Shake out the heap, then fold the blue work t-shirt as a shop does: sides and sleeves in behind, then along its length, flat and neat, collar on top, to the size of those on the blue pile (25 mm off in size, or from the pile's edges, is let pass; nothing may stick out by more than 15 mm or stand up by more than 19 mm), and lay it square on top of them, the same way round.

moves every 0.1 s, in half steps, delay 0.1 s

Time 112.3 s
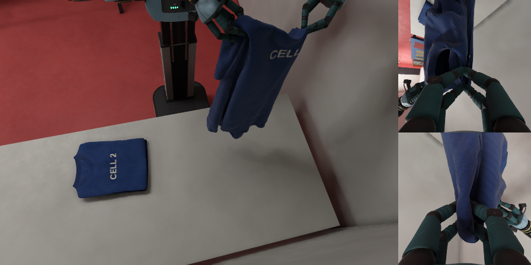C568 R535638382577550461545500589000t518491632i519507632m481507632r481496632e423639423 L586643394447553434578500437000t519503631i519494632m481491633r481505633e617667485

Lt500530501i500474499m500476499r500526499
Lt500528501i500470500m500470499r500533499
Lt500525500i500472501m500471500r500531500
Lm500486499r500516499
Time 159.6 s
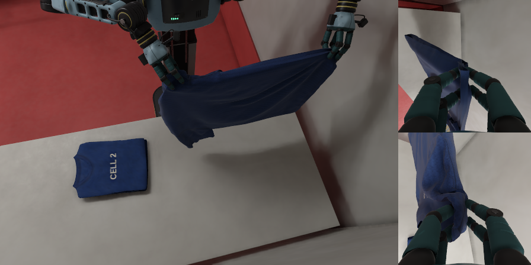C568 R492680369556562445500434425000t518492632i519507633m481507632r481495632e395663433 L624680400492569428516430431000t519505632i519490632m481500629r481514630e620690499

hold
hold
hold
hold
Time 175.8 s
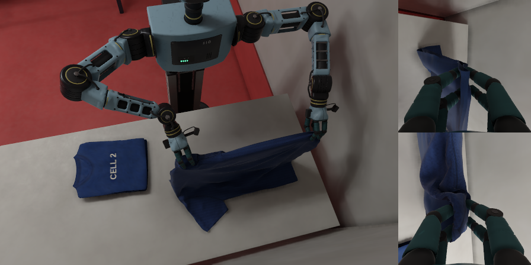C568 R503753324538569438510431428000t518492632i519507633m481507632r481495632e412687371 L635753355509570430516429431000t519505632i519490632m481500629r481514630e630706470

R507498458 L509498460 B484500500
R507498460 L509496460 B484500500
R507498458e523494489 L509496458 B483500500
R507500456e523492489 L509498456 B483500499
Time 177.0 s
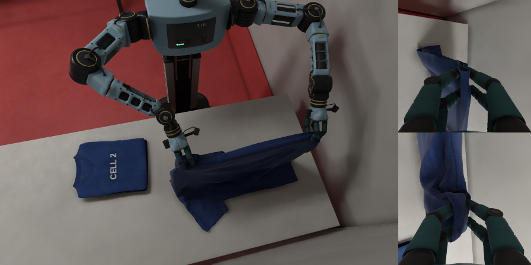C568 R503753324537569438510431428000t518492632i519507633m481507632r481495632e417687387 L635753355509571430516429431000t519505632i519490632m481500629r481514630e627707470

R507498458e529498490 L507496460 B484500500
R505498458e529500490 L509498460 B485500500
R505498460e529502490 L506498462e491496455 B485500500
R504498462e527504490 L506496464 B486500500
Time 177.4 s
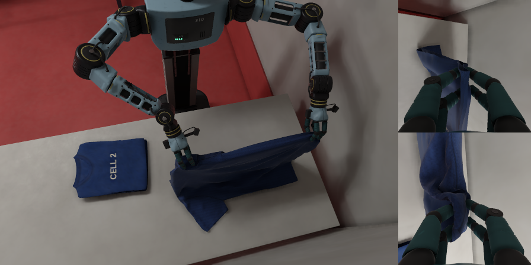C568 R503753323538569438510431428000t518492632i519507633m481507632r481495632e420687392 L635753354509571430516429431000t519505632i519490632m481500629r481514630e625707470

R504498466e527504490 L506496464 B486500500
R504498468 L506496468 B487500500
R504498470 L506498470 B488500500
R504498472 L504498472 B489500500
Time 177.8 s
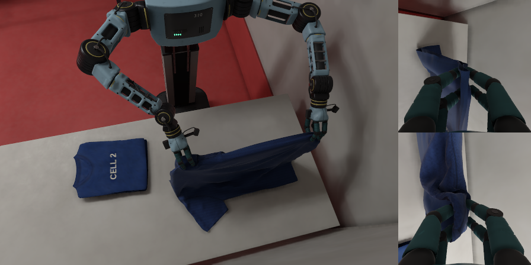C568 R503753323538569438510431428000t518492632i519507633m481507632r481495632e422687396 L635753354509570430516429431000t519505632i519490632m481500629r481514630e622707469

R504498472 L504498474 B490500500
R504498476 L504498476 B491500500
R501498478 L503496478 B492500500
R501498482 L503496482 B493500500
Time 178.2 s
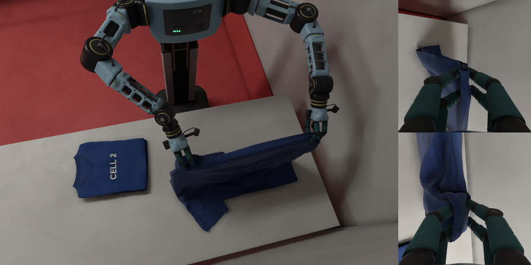C568 R504753323538569438510431428000t518492632i519507633m481507632r481495632e424688399 L635753354509570430516429431000t519505632i519490632m481500629r481514630e619707469

R501498484 L501496486 B494500500
R501498488 L501498488 B495500500
R499498490 L501498490 B496500500
R498498494 B497500500
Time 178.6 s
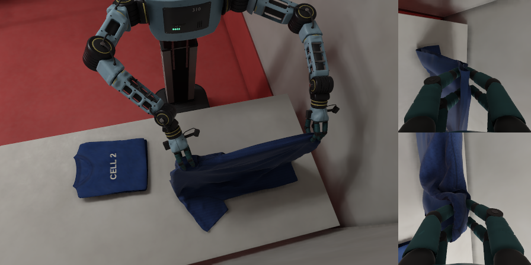C568 R504753322538569438510431428000t518492632i519507633m481507632r481495632e425689401 L635753353509570429516429431000t519505632i519490632m481500629r481514630e618707468

L498498496
hold
hold
L498498502
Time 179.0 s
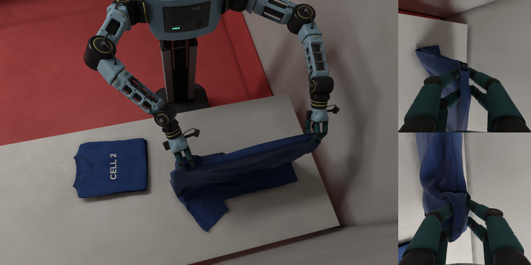C568 R504753322538569438510431429000t518492632i519507633m481507632r481495632e426690402 L635753353509570429516429431000t519505632i519490632m481500629r481514630e617707468

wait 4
L496498502
hold
hold
hold
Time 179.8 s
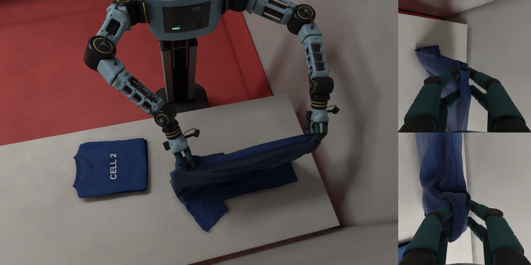C568 R504753322538569438510431428000t518492632i519507633m481507632r481495632e426690402 L635753353509570429516429431000t519505632i519490632m481500629r481514630e617707467

R493514522502500500500 L493512522502500500500
R490530537 L489528539504500502500
R485544551504500500500 L487542553504502502500
R484548557506500502500 L486546559504502504500
R484550561506498502500 L486548561504502502500
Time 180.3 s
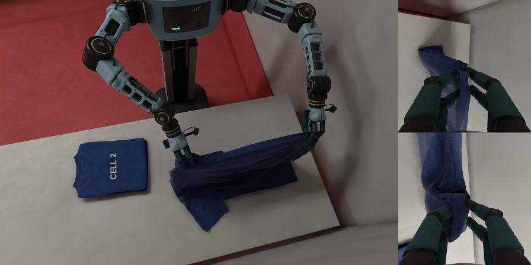C568 R503757326538570439510431428000t518492632i519507633m481507632r481495632e424691402 L634757357508571430517430430000t519505632i519490632m481500629r481514630e618708471

R482550559506498502500 L484550561506502504500
R484552559506498500500e480516503 L484550559506502504500
R482552559506500500500e480518503 L484550559506502504500
R484552559506500500500e480522503 L484550561506502502500
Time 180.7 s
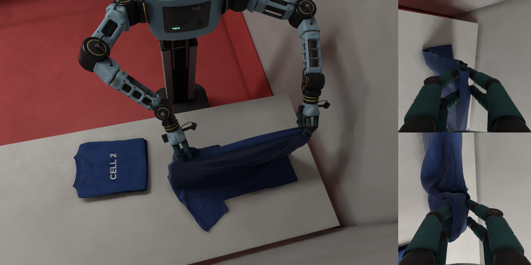C568 R501765335537572441511434426000t518492632i519507633m481507632r481495632e419693403 L632765366507573432517432429000t519505632i519490632m481500629r481514630e620709479

R484550559506500500500e480524503 L484550561506502502500
R484552561506498500500e482524503 L484550561506502502500
R484552559506498500500e484522503 L484550561506502504500
R484552559506498502500 L484550561506502504500
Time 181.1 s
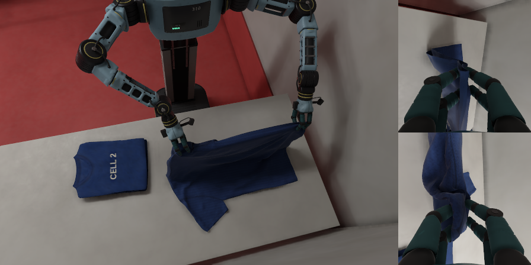C568 R499773344537574443511436424000t518492632i519507633m481507632r481495632e416697403 L630773375505575434517434426000t519505632i519490632m481500629r481514630e622710485

R484552559506500502500 L484550561506502504500
R482550559506500502500 L486550561506502504500
R482552559506500500500 L486552561508502505500
R484550559506498500500 L484550559
